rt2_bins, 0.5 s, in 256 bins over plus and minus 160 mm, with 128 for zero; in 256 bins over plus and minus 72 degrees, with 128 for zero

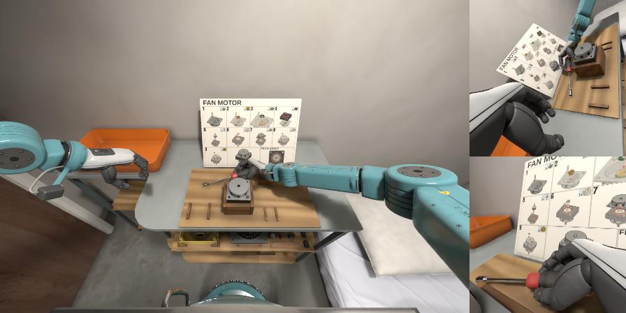R 538 -15 32, -12 75 -65, 99 16 1, 17, tips 15 29 124, 24 63 126, 7 58 126. L 398 287 202, -1 -1 -100, -76 64 0, 31, tips 15 -24 124, 24 -70 125, 6 -70 125. Base. Head 0 47. Camera 143 0 576, 68 0 -73, 0 -100 0

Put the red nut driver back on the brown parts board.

0 128 128 125 127 128 128 249 127 124 129 129 132 130 128 128 129 128 128 128 128 128 128 174 128 128 128 128 128 128 128 128 128 128 128 128 128 128
